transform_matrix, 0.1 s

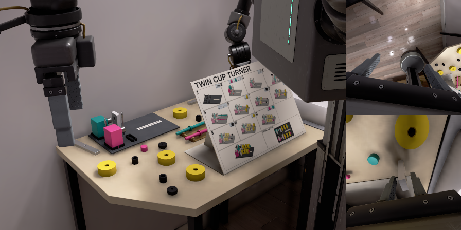R 10 -520 54, -19 25 -95, -80 -61 0, 36. L 560 333 439, 0 0 -100, 0 -100 0, 110. Camera 466 846 668, -9 -90 -42, -99 12 -4
right matrix: 0.577 -0.795 -0.188 0.010 -0.756 -0.606 0.246 -0.520 -0.309 0.000 -0.951 0.054; gripper: 0.036
left matrix: 1.000 0.000 0.000 0.560 0.000 -1.000 0.000 0.333 0.000 0.000 -1.000 0.439; gripper: 0.110

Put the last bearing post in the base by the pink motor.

right matrix: 0.577 -0.795 -0.188 0.010 -0.756 -0.607 0.245 -0.520 -0.309 0.001 -0.951 0.054; gripper: 0.000
left matrix: 1.000 0.000 0.000 0.561 0.000 -1.000 0.000 0.333 0.000 0.000 -1.000 0.439
